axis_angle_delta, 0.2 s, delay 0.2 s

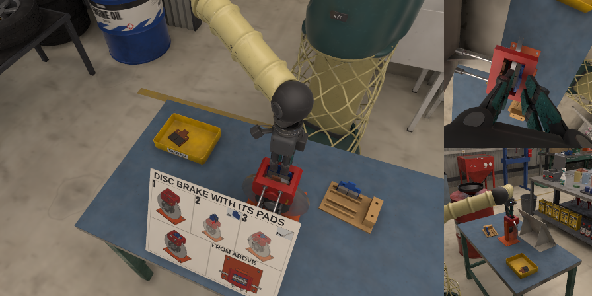R 782 104 271, 0 0 -100, -98 -19 0, 24. Base. Camera 1232 271 976, -46 -38 -80, -57 82 -6

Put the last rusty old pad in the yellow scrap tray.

position: 3.5 0.6 0.3
base: 0.0 0.0 0.0
